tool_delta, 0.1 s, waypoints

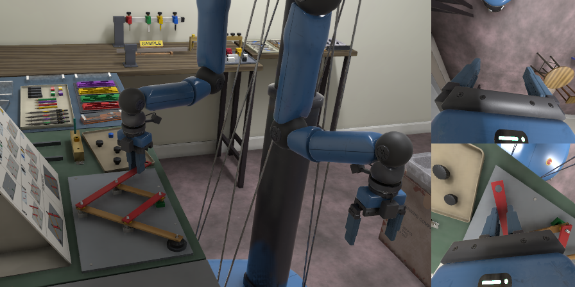R -185 752 1296, 5 100 7, 86 -1 -50, 20. L 405 666 904, 0 100 0, 97 0 25, 94. Base. Camera 1604, 3 45 89, 100 -7 0

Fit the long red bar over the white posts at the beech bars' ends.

R500500502499501500516 L500500500 B501499500
